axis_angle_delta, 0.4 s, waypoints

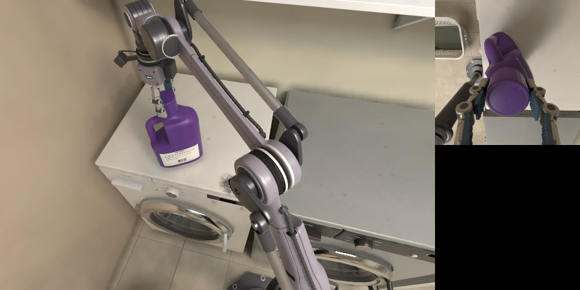R 571 41 264, -1 -1 -100, 71 -71 0, 56. Camera 85 149 729, 51 -28 -82, -51 -86 -3

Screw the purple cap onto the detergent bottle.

position: -1.9 -2.9 2.0; rotation: -0.05 0.01 1.00 6.5; gripper: 4.6
